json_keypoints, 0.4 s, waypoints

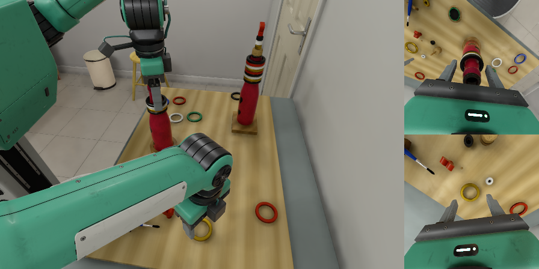R 647 -240 65, 1 1 -100, 64 76 1, 71. L 503 15 215, -1 0 -100, -30 95 0, 70. Base. Camera 659 -464 542, -5 73 -69, 100 8 1
{"right": {"points": [646.1, -240.5, 185.3, 617.5, -274.4, 64.9, 675.8, -205.2, 65.6]}, "left": {"points": [503.8, 15.1, 334.8, 489.4, 58.1, 214.9, 516.6, -27.7, 214.6]}, "base": [0.0, 0.0, 0.000]}

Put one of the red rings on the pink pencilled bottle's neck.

{"right": {"points": [645.8, -240.6, 185.4, 617.3, -274.5, 65.0, 675.6, -205.3, 65.7]}, "left": {"points": [511.4, 22.1, 362.3, 496.9, 65.0, 242.4, 524.4, -20.7, 242.2]}, "base": [0.1, 0.0, 0.000]}
